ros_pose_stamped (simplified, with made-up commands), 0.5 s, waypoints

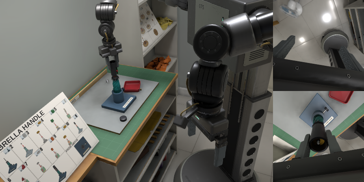R 476 -346 257, 0 0 -100, -99 -11 0, 37. L 454 441 382, 0 0 -100, 0 -100 0, 110. Base. Camera 757 845 902, -26 -79 -56, -92 37 -10
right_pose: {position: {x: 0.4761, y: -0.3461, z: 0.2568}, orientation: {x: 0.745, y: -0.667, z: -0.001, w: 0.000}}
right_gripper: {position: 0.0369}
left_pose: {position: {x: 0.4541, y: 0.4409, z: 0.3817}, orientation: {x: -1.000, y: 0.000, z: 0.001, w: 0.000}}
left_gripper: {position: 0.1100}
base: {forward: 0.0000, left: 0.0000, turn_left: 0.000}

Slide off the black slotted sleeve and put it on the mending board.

right_pose: {position: {x: 0.4755, y: -0.3460, z: 0.3332}, orientation: {x: 0.745, y: -0.667, z: -0.001, w: 0.000}}
right_gripper: {position: 0.0290}
left_pose: {position: {x: 0.4534, y: 0.4414, z: 0.3819}, orientation: {x: -1.000, y: 0.000, z: 0.000, w: 0.000}}
